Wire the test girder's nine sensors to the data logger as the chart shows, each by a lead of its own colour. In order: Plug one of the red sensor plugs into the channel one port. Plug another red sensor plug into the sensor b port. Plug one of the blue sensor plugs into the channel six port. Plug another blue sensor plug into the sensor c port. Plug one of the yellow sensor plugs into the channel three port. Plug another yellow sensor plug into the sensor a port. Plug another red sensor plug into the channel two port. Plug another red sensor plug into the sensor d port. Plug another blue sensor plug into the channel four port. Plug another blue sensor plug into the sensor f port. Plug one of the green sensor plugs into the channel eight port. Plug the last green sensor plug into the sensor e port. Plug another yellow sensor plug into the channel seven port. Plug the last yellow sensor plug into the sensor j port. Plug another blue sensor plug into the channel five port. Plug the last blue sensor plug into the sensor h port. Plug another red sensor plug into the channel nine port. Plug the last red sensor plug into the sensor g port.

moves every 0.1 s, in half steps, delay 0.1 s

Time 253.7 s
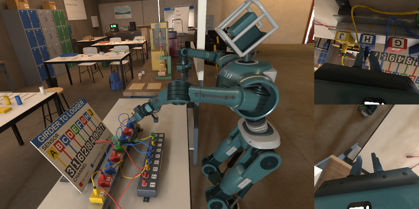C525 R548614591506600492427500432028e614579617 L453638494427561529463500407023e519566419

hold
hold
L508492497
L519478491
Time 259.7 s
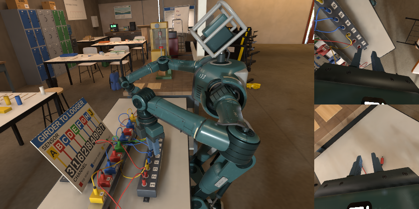C525 R462637583540572556582499442028e509574576 L493614393508599505555500416029e550578353

R449566497515454494500
R476566503508476499500
R493546507504490501500
R499522504
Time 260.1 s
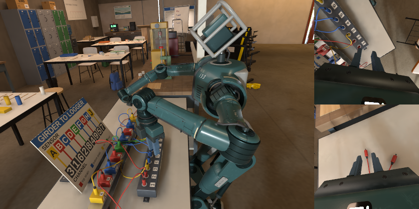C525 R453649582526565572594499467028e505585564 L493614393508599506555500416029e550578353

R500508500
hold
hold
hold
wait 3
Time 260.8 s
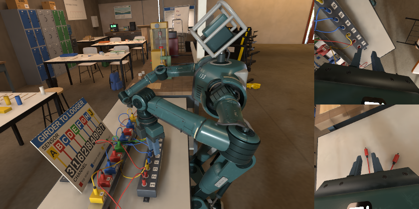C525 R453652583524564573595500468028e505587564 L493614393508599506555500416029e550578353

R500500502
hold
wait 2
R503504508
R504512518
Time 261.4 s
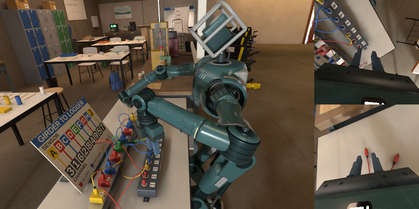C525 R453652583524564573595500468028e505587564 L493614393508599506555500416029e550578353

R508526533
R510536543
R509540539
R508538529
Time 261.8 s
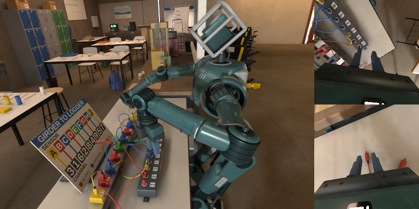C525 R454658591524564573595500468028e506589568 L493614393508599506555500416029e550578353

R504530518
R501520508
R500512502
hold
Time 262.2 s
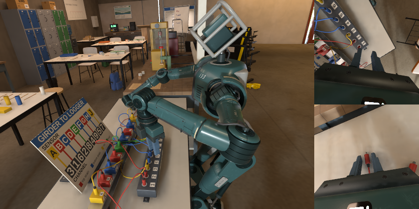C525 R455664594524564573595500468028e507594568 L493614393508599506555500416029e550578353

R500506500
hold
hold
R500506500498500498472
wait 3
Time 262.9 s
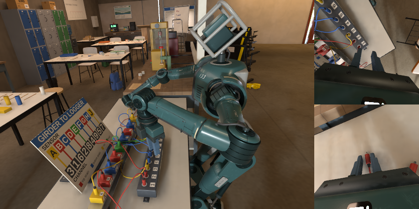C525 R454664594524564573595501468019e507594567 L493614393508599506555500416029e550578353

hold
hold
R504496497
R503478496
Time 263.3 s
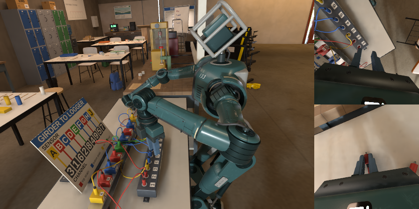C525 R455664594524564573595501468012e507594567 L493614393508599506555500416029e550578353

R502446488498502500500
R506414473494506503500
R522408453487512506500
R543426432477522509500
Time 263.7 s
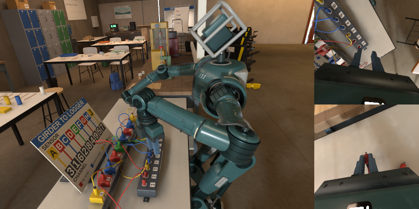C525 R456653591525566571594500467012e508586572 L493614393509599506555500416029e550578353

R561450417469530512500
R568470408466534517500
R572480406466536521500
R574484403468536520500
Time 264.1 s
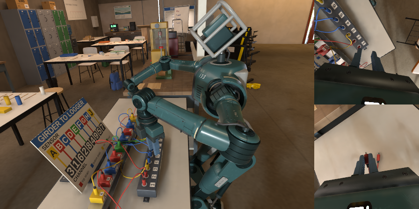C525 R468641574529582550586501449012e514575584 L493614393509599506555500416029e550578353

R574486403469536522500e539494549
R574486403469536526500e541492547
R573486401470536528500e538492539
R572486402472536530500
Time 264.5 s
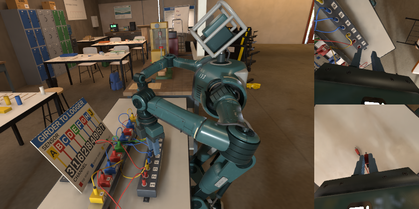C525 R484637553521595523570502428012e523574595 L493614393509599506555500416029e550578353

R572486402476536531500
R572484402478534531500
R567486400478534535500
R561488397481536537500
